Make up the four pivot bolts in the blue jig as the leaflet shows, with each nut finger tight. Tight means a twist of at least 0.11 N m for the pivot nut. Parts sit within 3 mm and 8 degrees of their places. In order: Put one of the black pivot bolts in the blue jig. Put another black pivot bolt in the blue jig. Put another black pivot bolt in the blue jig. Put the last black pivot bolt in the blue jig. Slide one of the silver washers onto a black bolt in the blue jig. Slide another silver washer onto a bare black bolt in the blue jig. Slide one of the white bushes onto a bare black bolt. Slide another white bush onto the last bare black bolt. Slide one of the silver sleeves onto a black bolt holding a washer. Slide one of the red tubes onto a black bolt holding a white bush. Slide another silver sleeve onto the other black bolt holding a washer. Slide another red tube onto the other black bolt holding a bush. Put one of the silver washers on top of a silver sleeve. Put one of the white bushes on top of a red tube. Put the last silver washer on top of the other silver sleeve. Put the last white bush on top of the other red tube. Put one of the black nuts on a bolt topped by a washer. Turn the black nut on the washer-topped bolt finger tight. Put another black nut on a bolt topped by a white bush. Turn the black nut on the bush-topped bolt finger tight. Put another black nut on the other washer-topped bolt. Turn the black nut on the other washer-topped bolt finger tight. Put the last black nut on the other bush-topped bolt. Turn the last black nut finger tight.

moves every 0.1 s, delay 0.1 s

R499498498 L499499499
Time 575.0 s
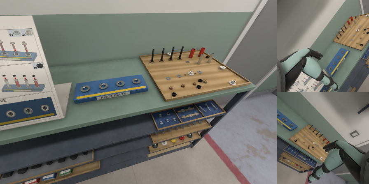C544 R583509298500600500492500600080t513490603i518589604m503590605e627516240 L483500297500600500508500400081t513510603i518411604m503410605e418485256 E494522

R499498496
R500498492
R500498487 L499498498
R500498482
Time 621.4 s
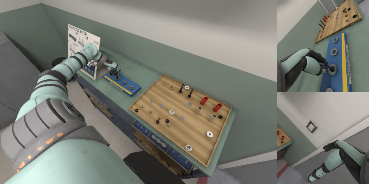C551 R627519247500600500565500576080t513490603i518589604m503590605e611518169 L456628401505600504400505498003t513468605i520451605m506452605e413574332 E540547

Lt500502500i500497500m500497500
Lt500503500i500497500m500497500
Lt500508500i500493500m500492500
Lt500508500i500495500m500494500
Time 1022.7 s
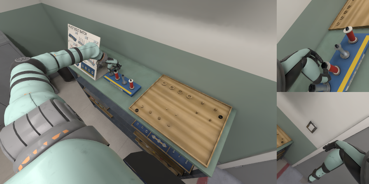C551 R627518247500600500565500576080t513490603i518589604m503590605e612518170 L456623402498600499427498432013t514478591i514443592m506463562e404551330 E540547

L501498498500463499500
L500498498500460500500
L498497499501454500500
L498497500502450500500
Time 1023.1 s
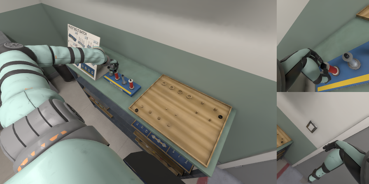C551 R627519247500600500565500576080t513490603i518589604m503590605e611518169 L456623401499600498480498402013t514478591i514443592m506463562e405548330 E540547

L499498500501447500500
L500498499501458501500
L501498499500481502500
L500498498500495501500
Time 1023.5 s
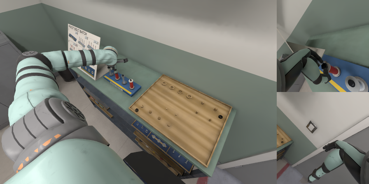C551 R627519247500600500565500576080t513490603i518589604m503590605e611518169 L456622401500600500544500410013t514478591i514443592m506463562e411557335 E540547

hold
hold
L499499499t500495500i501505500
hold
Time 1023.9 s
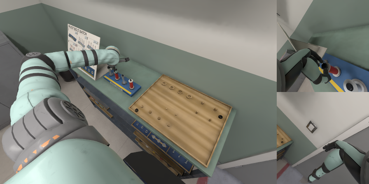C551 R627518247500600500565500576080t513490603i518589604m503590605e611518169 L456622401500600500546500411013t514478591i514443592m506463562e411557335 E540547

Li501505500
Li500505500
Lt500502499i500502499
Lt500499498i500504497m500500499
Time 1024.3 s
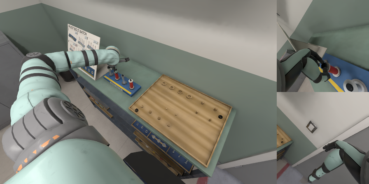C551 R627519247500600500565500576080t513490603i518589604m503590605e611518169 L456622401500600500546500411007t514475591i515448592m506463562e410557335 E540547

Lt500495497i501505496m500500497
Lt501494497i501505497
L500498499500513500500t501493498i501506498m500500497
L500498500500535500500m500500497
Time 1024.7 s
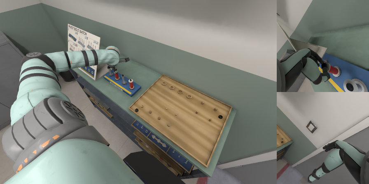C551 R627519247500600500565500576080t513490603i518589604m503590605e611518169 L456623401500600499543500410006t515475590i515449591m506463559e409556334 E540547

L500499499500548500500e486470489
L500499498499551499500m500500497
L500499499499548499500
L500499500500542499500
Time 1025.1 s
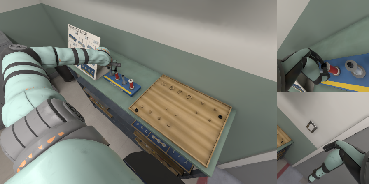C551 R627519247500600500565500576080t513490603i518589604m503590605e611518170 L457623401499600498475498403006t515475590i515449591m506463556e405546331 E540547

Re500500500 L499499501501538499500m500500498e497507498
L500499501501539499500e495529497
L500498499500545500500
L499498498500550499500
